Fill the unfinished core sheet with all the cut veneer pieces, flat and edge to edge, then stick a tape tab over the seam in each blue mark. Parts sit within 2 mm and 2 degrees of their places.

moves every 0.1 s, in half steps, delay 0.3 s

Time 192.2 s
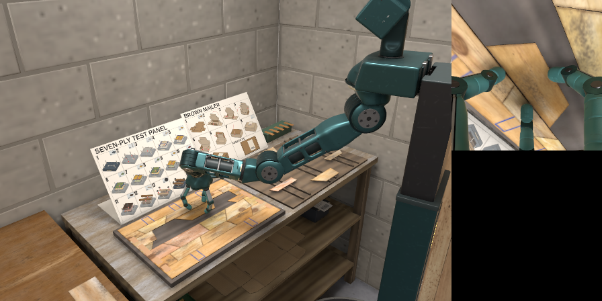C526 R467709559496600504469503405067t500458653i536521652m464521652e529657534

hold
R498500504
R494500508
R491500509
R495500506
hold
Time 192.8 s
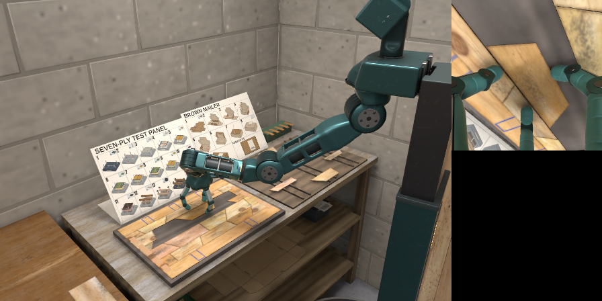C526 R467709559496600504469503405071t500457653i538522652m462522652e529657535

R499500502
R501498498
R502498496i499499500
R502492496
R504484497
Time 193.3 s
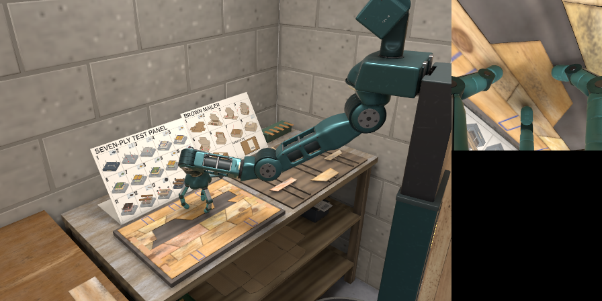C526 R466709560496600504469503405071t500457653i538522652m462522652e528655535

R503474499
R501468498
R500466500
R500468500
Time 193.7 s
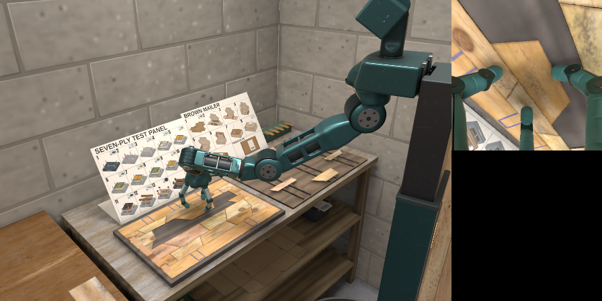C526 R467707560496600504469503405071t500457653i538522652m462522652e529656535

R499476502
R500486500
R500494500
hold
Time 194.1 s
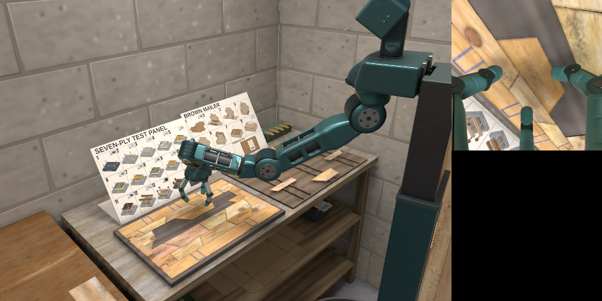C526 R467700560496600504469503405071t500457653i538522652m462522652e528655535

hold
hold
R509496514t500499500i501501500m499500500
R518494530500498500500
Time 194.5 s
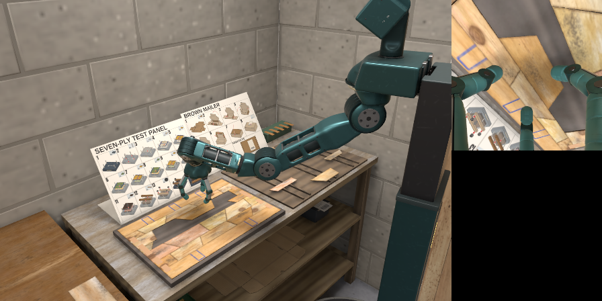C526 R466698560496600504469503405071t500457653i538522652m462522652e528654535

R533494555
R547492576498498499500
R556492587
R560490594
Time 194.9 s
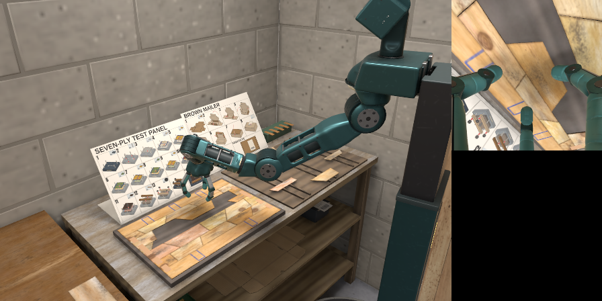C526 R470697566496600504470503405072t500456653i538522652m462522652e530657538

R562490595
R562488595499500497500
R562488595
R562488595501502498500
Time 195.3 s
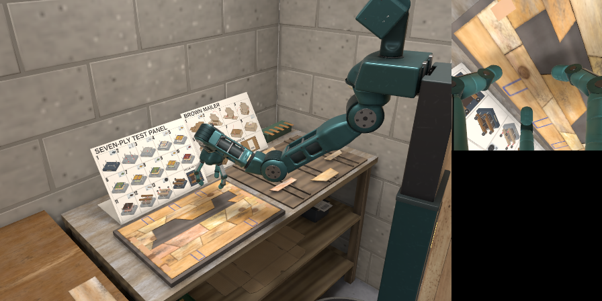C526 R483695586496600503471502404072t500456653i539522652m462522652e537664549

R563490593
R562490595500502500500
R562488595498502499500
R562488595
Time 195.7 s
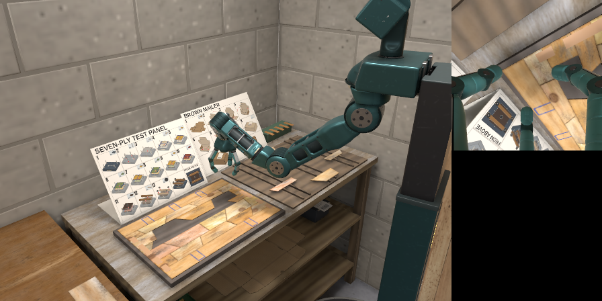C526 R496693606498600502470502405072t500456653i539522652m462522652e544665560

R562488595501502498500
R562488595
R560488594500502500500
R562488595
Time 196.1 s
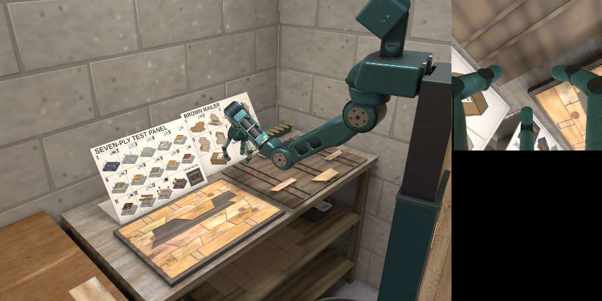C526 R509690627498600501469501405072t500456653i539522652m462522652e549663572

R560488594500500500500
R560488594501498498500
R560488594501498498500
R560488594500498500500
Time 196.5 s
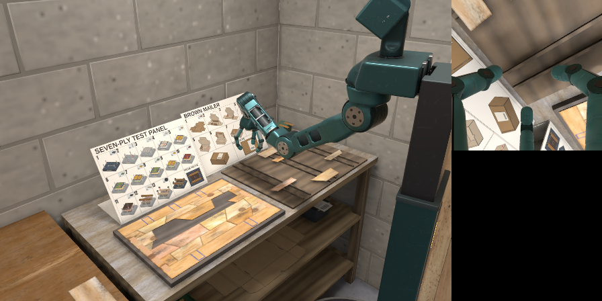C526 R523688648499600500468500405072t500456653i539522652m462522652e556657584

R555488589500496500500
R550488582
R536492561503498499500
R522494540503498499500
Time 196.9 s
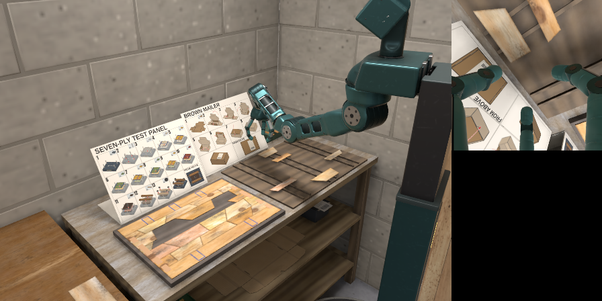C526 R535686668500600499470499405072t500456653i539522652m462522652e562645596

R509496518
R502498505
hold
hold
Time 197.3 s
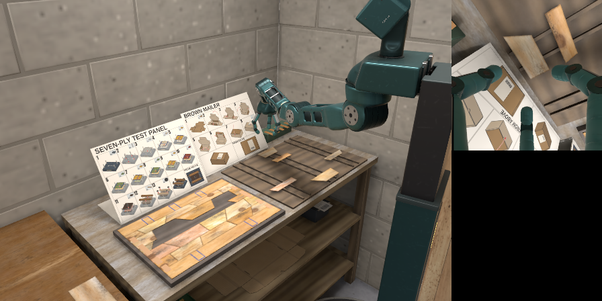C526 R541684677500600500471500404072t500456653i539522652m462522652e564636602

hold
R500508500e500508500
R500524500e500524500
R500542500e500538500
R500550500e500544500
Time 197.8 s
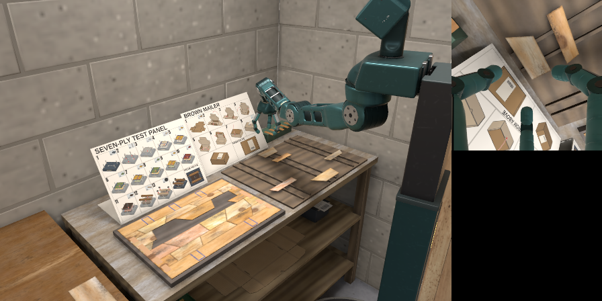C526 R541684678500600500471500404072t500456653i539522652m462522652e564636602

R500550500e500544500
R500544500e500542500
R500540500e500540500
R498536499e500538500
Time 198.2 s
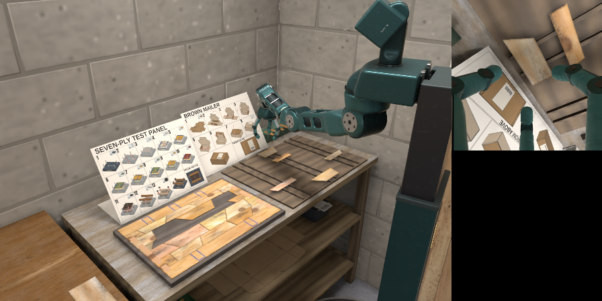C526 R541692678500600500471500404072t500456653i539522652m462522652e564643602

R498532499e500538500
R500522500e499532502
hold
hold
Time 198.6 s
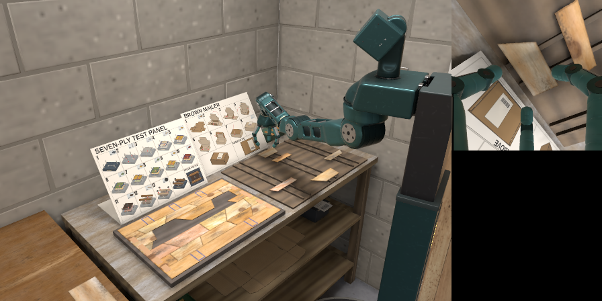C526 R541702678500600500471500404072t500456653i539522652m462522652e564654602

hold
hold
hold
R499510497
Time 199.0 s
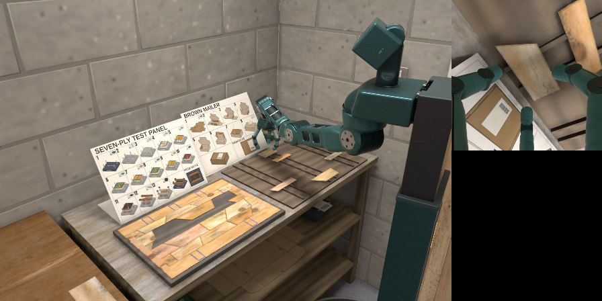C526 R541704678500600500471500404072t500456653i539522652m462522652e564656602

R499516497
R501522498
R501524498497500501500
R500522500
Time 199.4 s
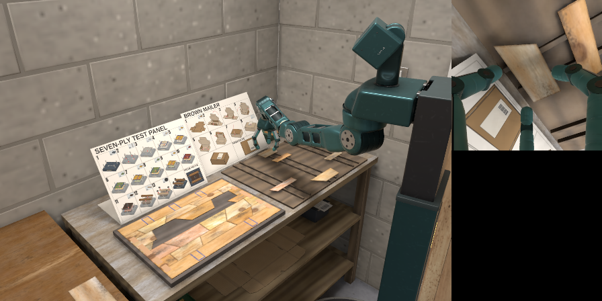C526 R541705677500600500471500404072t500456653i539522652m462522652e564657602

R499514502
hold
hold
R500500500t500503500i498499500m502499500
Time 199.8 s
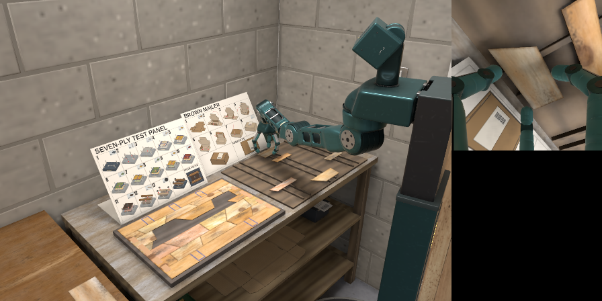C526 R541710677500600499471499404072t500456653i539522652m462522652e565657601

Rt500509500i493496500m507496500
Rt500512500i490494500m510494500
Rt500512500i490494500m510494500
Rt500505500i491495500m509495500
Rt500502499i498499499m501499499
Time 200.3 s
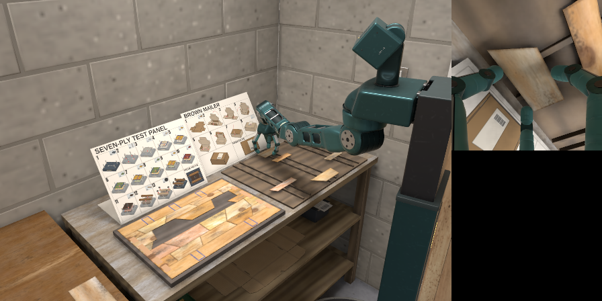C526 R541710677500600499471499404067t500459653i537521652m463521652e565657601

Rt500504498i493496498m505497498
Rt500505498i492495497
hold
hold
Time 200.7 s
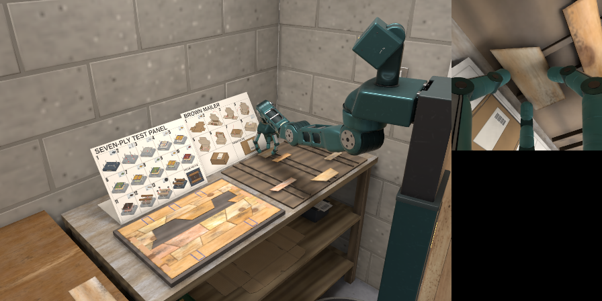C526 R541710677500600499471499404055t500468652i534520653m470518652e565657602

hold
R500496500
R500490500
R500476500
R500466500
R500462500
R500464500
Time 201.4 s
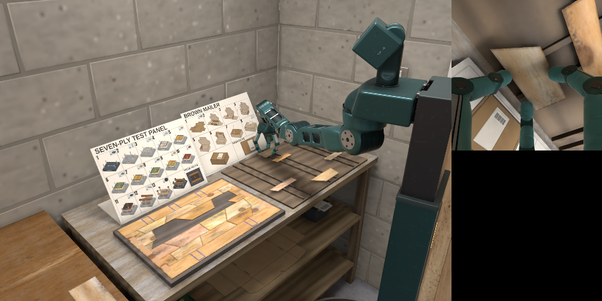C526 R541709677500600499471499404053t500469652i535520653m471517652e565657602

R500470500
R500480500
R500490500
hold
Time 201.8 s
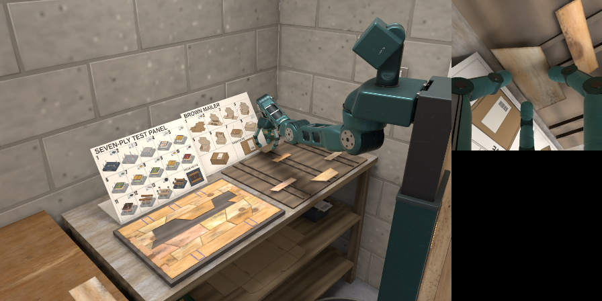C526 R541701677500600499471499404053t500469652i535520653m471517652e564655602

hold
hold
R500494500
R500484500e500488500
R500472500e500476500
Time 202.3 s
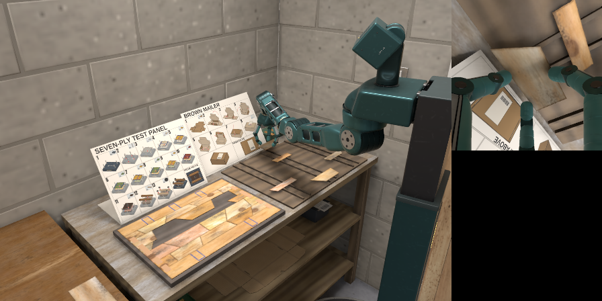C526 R541699677500600499471499404053t500469652i535520653m471517652e564654602

R500462500e500466500
R500458500e500464500
R500464500e500468500
R500470500e499470497
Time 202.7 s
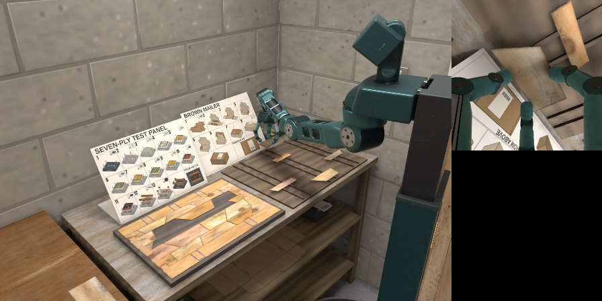C526 R541694677500600499471499404053t500469652i535520653m471517652e564649603

R500470500e499470497
R500468500e499468497
R500468500e501468498
R500468500e501468498
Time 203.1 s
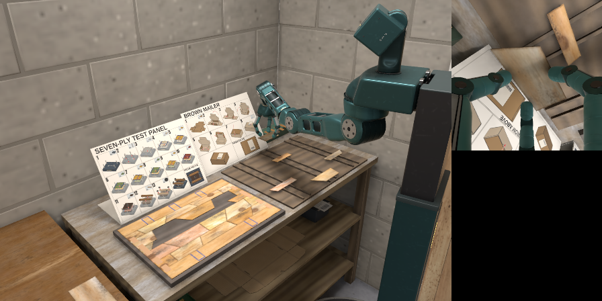C526 R541686677500600499471499404053t500469652i535520653m471517652e564642603

R500468500e501468498
R500468500e499468497
R500468500e499468497
R498468499e499468497
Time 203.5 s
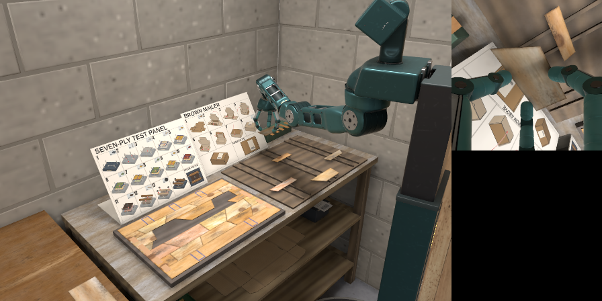C526 R541679677500600499471499404053t500469652i535520653m471517652e564635603

R498466499e499468497
R500468500e501470498
R500470500e501470498
R500468500e501468498
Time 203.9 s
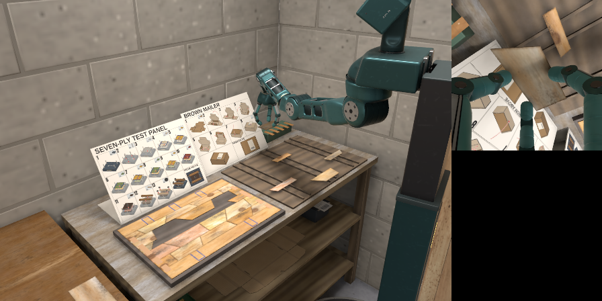C526 R541672677500600499471499404053t500469652i535520653m471517652e564628603

R500470500e501468498
R500468500e501468498
R500468500e499468497
R500464500e501468498
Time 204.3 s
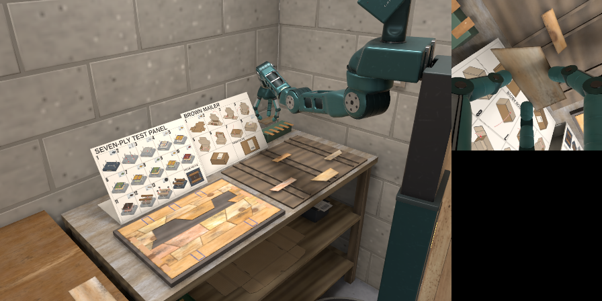C526 R541666677500600499471499404053t500469652i535520653m471517652e564623603

R500468500e501470498
R500470500e501470498
R500470500e501470498
R500472500e501472498
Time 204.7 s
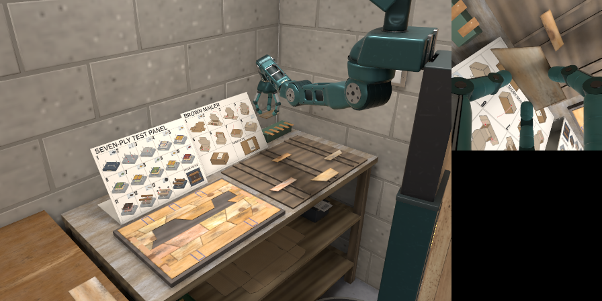C526 R541658677500600499471499404053t500469652i535520653m471517652e564615603

R500472500e501472498
R500474500e501472498
R500478500e500474496
Re502484496
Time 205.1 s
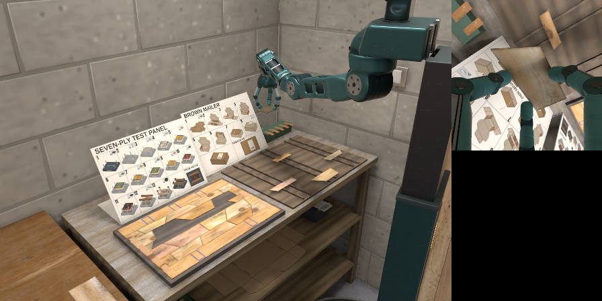C526 R541653677500600499471499404053t500469652i535520653m471517652e564610603

hold
hold
hold
hold
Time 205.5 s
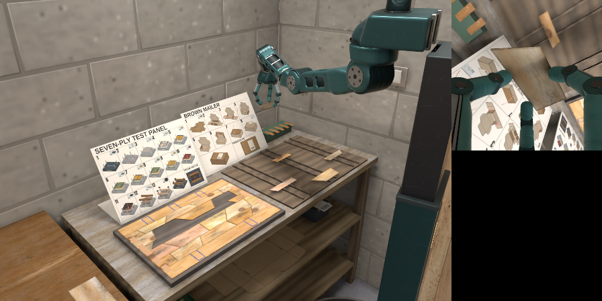C526 R541650677500600499472499404053t500469652i535520653m471517652e564604602

R493504492502508501500
R484512483504520502500
R470524467505534503500
R458530454506546505500
R450538445505556507500
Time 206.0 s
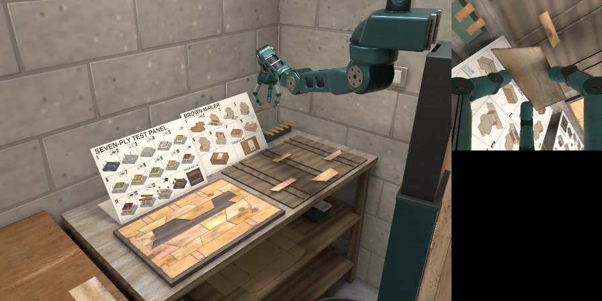C526 R540650676499600500467500405053t500469652i535520653m471517652e563607601

R448538444506562510500
R448540444507564513500
R447540446506562514500
R445538449503562517500
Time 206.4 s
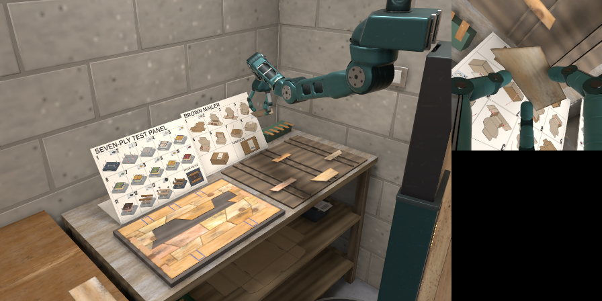C526 R532656668496600505440502420053t500469652i535520653m471517652e558612596

R444538451502562519500
R442538450502562521500
R442538450502562523500
R442536450500562527500
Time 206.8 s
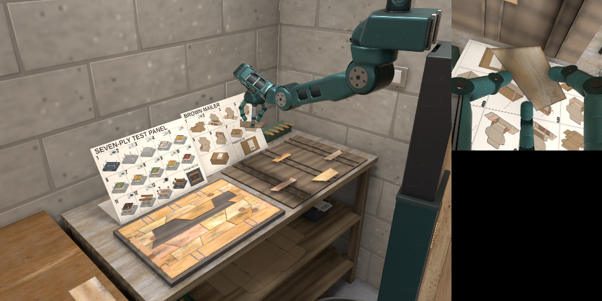C526 R519666655488598514408495461053t500469652i535520653m471517652e550615589

R441534452497560528500
R441536452494558529500
R441534452494558529500
R444534447491558527500
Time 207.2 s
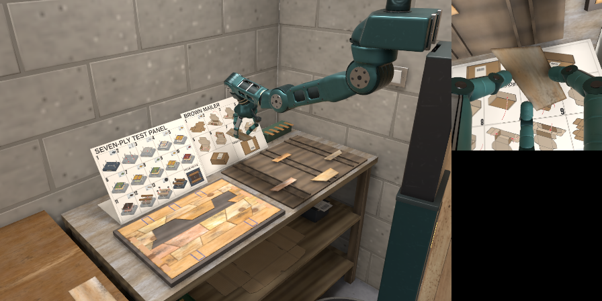C526 R508673646480596521402480500053t500469652i535520653m471517652e547616585

R448534440486556527500
R458536433481556524500
R465534428478556520500
R469530424476556517500
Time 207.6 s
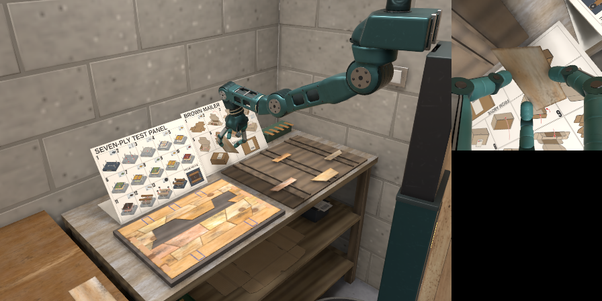C526 R493682633471592528421461547053t500469652i535520653m471517652e544620580

R472524418475556514500
R479516415474556511500
R485512411472556506500
R493510409470554501500
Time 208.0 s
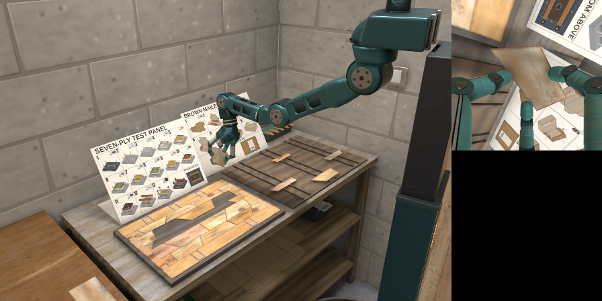C526 R487688619470592526449461577053t500469652i535520653m471517652e545626575

R501512406471552496500
R507520407473552491500
R513528410475550487500
R520540418477542484500
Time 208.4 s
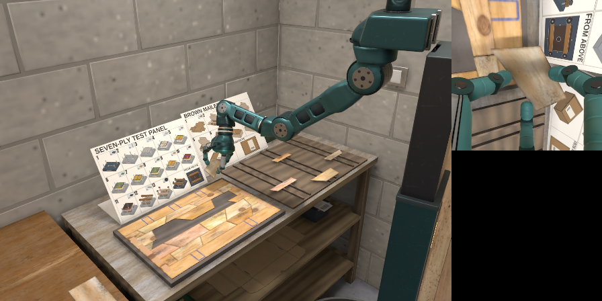C526 R483691597477596518492480598053t500469652i535520653m471517652e549638565

R524548431481532481500
R524544454487520482500
R521532477493510487500
R512516490496502495500
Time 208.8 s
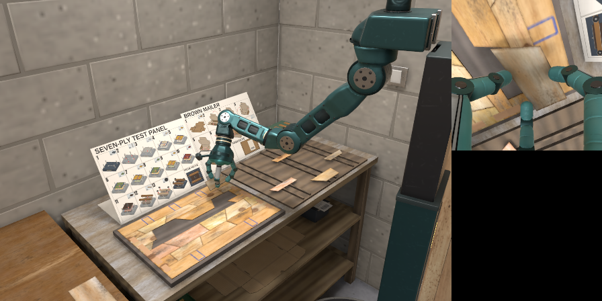C526 R486697580490599507521495598053t500469652i535520653m471517652e552644558

hold
hold
R501506503
R501512503
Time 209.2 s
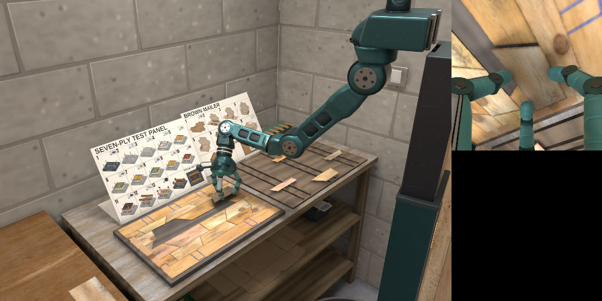C526 R491704573500600501530499595053t500469652i535520653m471517652e553646556

R501516503
R500516500
R500514500
R500510500
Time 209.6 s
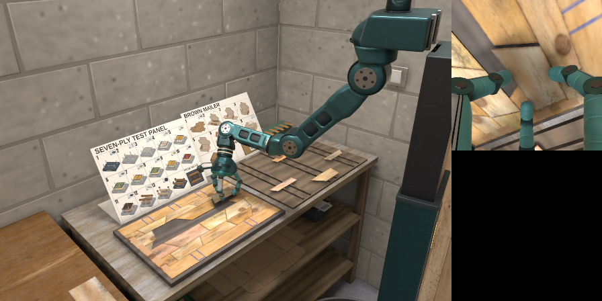C526 R491706573500600501530499595053t500469652i535520653m471517652e553646556

hold
Ri491495498
R500500500t500498500i494497498m500500499
Rt500491500i500500499m494503500
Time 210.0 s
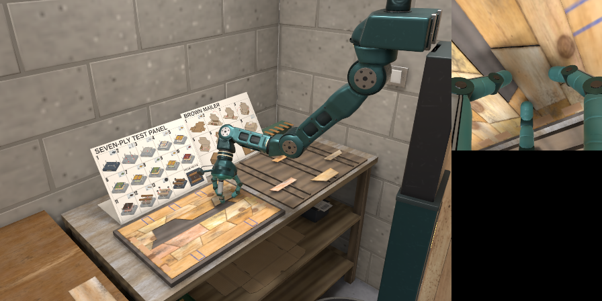C526 R491709573500600501530499595053t500469652i535520653m471517652e553645556

Rt500486501i503502500m491505501
Rt500488501i505503500m491505501
hold
Rt500498500i502501500
hold
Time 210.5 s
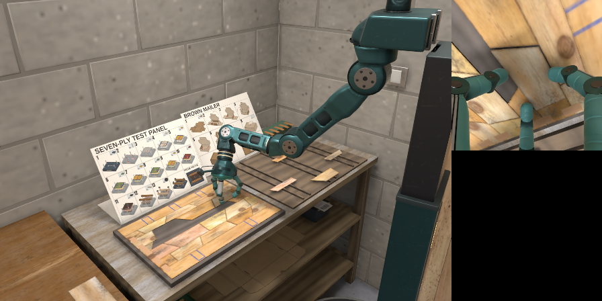C526 R491709573500600501530499595065t500459652i536521652m465520652e553645556

hold
R500492500
R500484500
R500472500
R500466500
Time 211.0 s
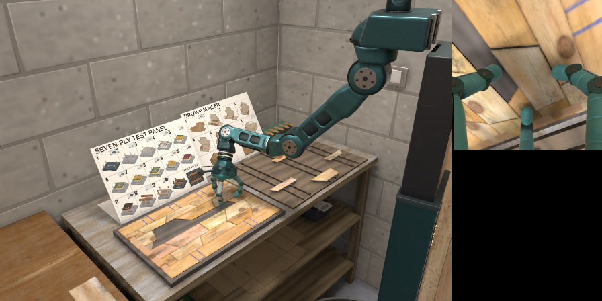C526 R491709573500600501530499595073t500455653i539522653m461522653e553645556

R500464500
R500470500
R500478500
R500486500
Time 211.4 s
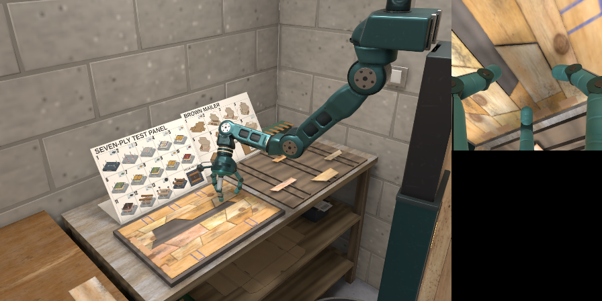C526 R491703573500600501530499595073t500455653i539522653m461522653e553646556

R500494500
hold
R500498500
hold
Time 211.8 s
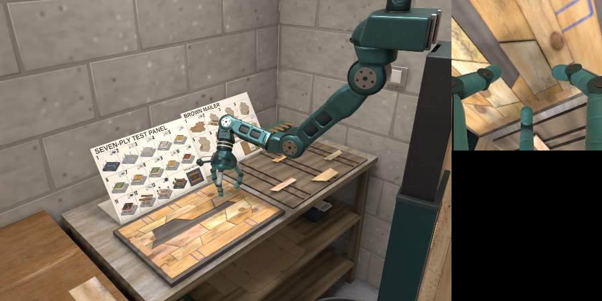C526 R491698573500600501530499595073t500455653i539522653m461522653e553646556

hold
hold
R497510510
R494518524498500504500
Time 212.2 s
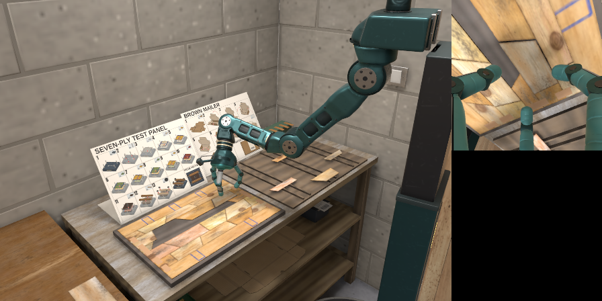C526 R491698573500600501530499595073t500455653i539522653m461522653e553645556

R492522541496500507500
R491522549497500510500
R492526537
R498528517
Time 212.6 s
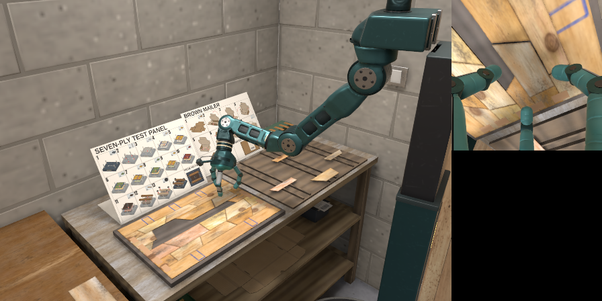C526 R490701577498600500530501595073t500455653i539522653m461522653e552644558

R500524504
R499516502
R500510500
R500508500499500502500
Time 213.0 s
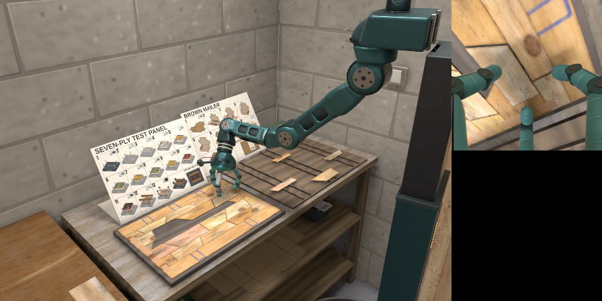C526 R489707583495600499530503595073t500455653i539522653m461522653e551640563

R498504499
R496500498
R496500495
hold
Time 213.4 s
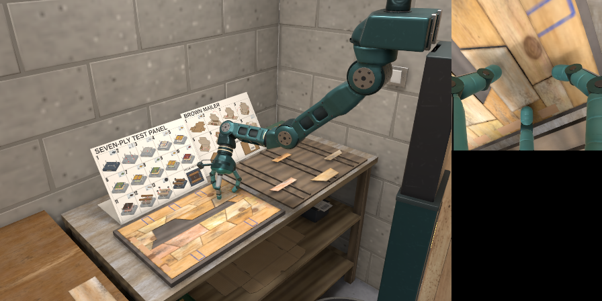C526 R489709583494600499530503595073t500455653i539522653m461522653e550640563

R499500497
R498498499
R500492500
R502484501
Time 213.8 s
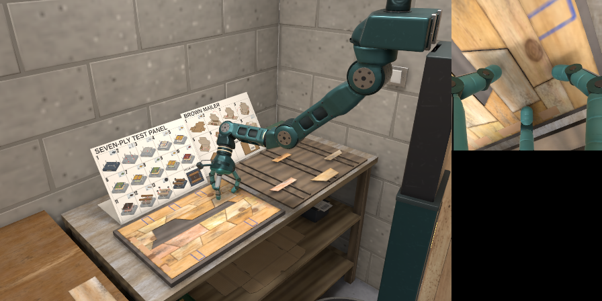C526 R488709582494600499530503595073t500455653i539522653m461522653e550640563

R502474501
R500464500
R500464500
R500470500
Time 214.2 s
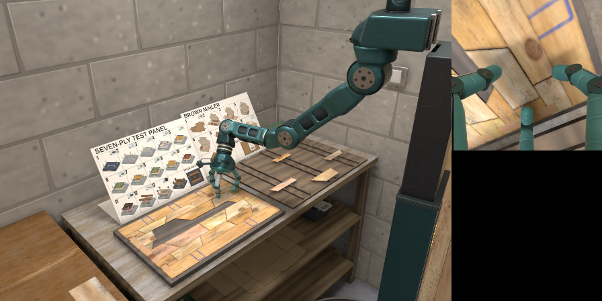C526 R488705582494600499530503595073t500455653i539522653m461522653e551641563

R500480500
R500486500
hold
R500498500
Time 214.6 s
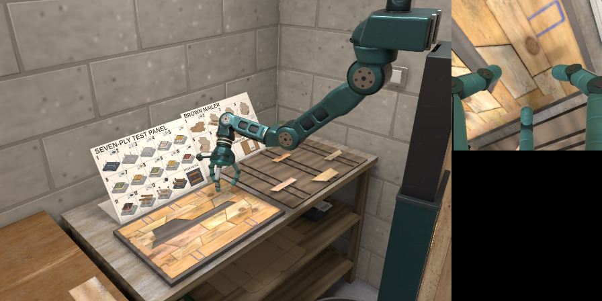C526 R488699582494600499530503595073t500455653i539522653m461522653e551641563

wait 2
R491496509504496505500t500506500i495497500m505497500
R484494519509490509500t500511500i490494500m510494500
R481488533515474514500t500512500i489494500m511494500
R481482546520460517500t500503499i496498499m504498499
